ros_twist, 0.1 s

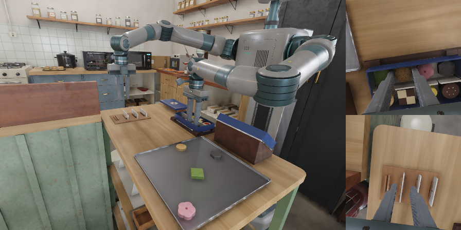R 755 -267 112, 0 0 -100, -100 -4 0, 30. L 494 -1 34, 0 0 -100, 4 -100 0, 39. Base. Camera 950 603 345, -47 -81 -35, -87 48 5

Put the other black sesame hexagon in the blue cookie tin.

right_twist: {linear: {x: 0.000, y: 0.000, z: 0.000}, angular: {x: 0.00, y: 0.00, z: 0.00}}
right_gripper: {position: 0.030}
left_twist: {linear: {x: -0.001, y: 0.003, z: 0.070}, angular: {x: 0.00, y: 0.00, z: 0.00}}
left_gripper: {position: 0.039}
cmd_vel: {linear: {x: 0.000, y: 0.000}, angular: {z: 0.00}}
